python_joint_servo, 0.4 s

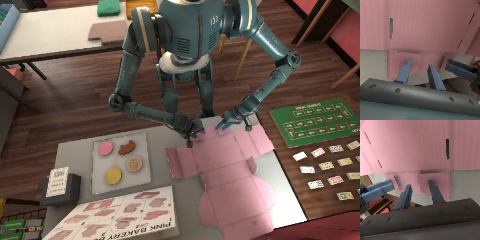R joints 36 35 -57 105 66 -72 52, 396 -51 35, -1 50 -87, 3 -87 -50, 41. L joints 52 44 -79 107 74 -57 58, 394 69 35, 1 -50 -87, 1 -87 50, 40. Torso joints 368. Base. Camera 729 -234 831, -48 12 -87, 26 97 -1
right.servo_j([0.628, 0.604, -0.997, 1.838, 1.151, -1.262, 0.906])
right.gripper.move(0.041)
left.servo_j([0.910, 0.759, -1.372, 1.874, 1.300, -0.997, 1.021])
left.gripper.move(0.040)
torso.move(0.368)
base.move(0.000, 0.000, 0.000)

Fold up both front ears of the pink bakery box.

right.servo_j([0.649, 0.723, -0.916, 1.922, 1.270, -1.316, 0.880])
right.gripper.move(0.060)
left.servo_j([0.943, 0.900, -1.310, 1.964, 1.414, -1.042, 0.956])
